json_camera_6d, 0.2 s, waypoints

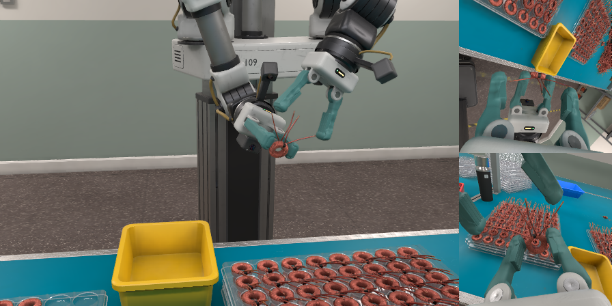R 71 -14 669, 29 43 -86, -84 -32 -44, 28. L 108 -50 658, -49 87 -3, -77 -45 -45, 72. Camera 358, 0 -96 -29
{"right": {"position": [0.071, -0.014, 0.669], "rotation": [0.466, -0.845, -0.264, -0.838, -0.325, -0.439], "gripper": 0.028}, "left": {"position": [0.108, -0.050, 0.658], "rotation": [0.405, 0.199, -0.892, -0.774, -0.445, -0.450], "gripper": 0.072}}

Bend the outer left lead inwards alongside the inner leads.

{"right": {"position": [0.072, -0.014, 0.670], "rotation": [0.465, -0.845, -0.263, -0.838, -0.325, -0.439], "gripper": 0.018}, "left": {"position": [0.104, -0.047, 0.658], "rotation": [0.404, 0.197, -0.893, -0.779, -0.438, -0.449], "gripper": 0.072}}
